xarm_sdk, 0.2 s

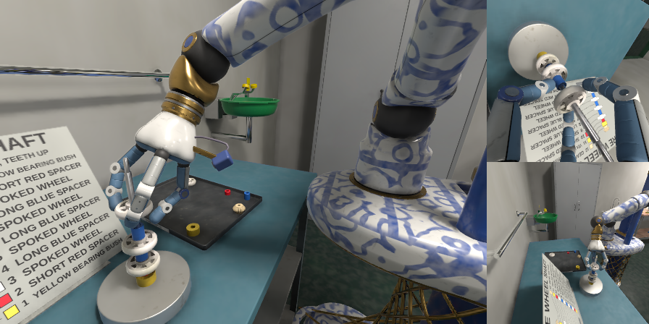R 410 413 158, 17 50 -85, 30 79 53, 48, tips 0 -29 146, 27 16 146, -30 18 147. Base. Camera 147 603 338, 41 -85 -34, -90 -44 1
arm.set_servo_cartesian([410.1, 413.1, 157.7, 148.0, -0.8, 159.8])
arm.set_gripper_position(285)
arm.move_thumb(0.0, -29.2, 146.4)
arm.move_index(26.9, 16.4, 145.7)
arm.move_middle(-29.6, 18.3, 146.6)
base.move(0.0, 0.0, 0.0)

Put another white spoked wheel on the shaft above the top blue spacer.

arm.set_servo_cartesian([410.3, 413.6, 149.6, 147.5, -0.9, 159.9])
arm.set_gripper_position(330)
arm.move_thumb(0.0, -34.1, 146.4)
arm.move_index(30.9, 18.4, 146.7)
arm.move_middle(-32.4, 19.2, 146.6)
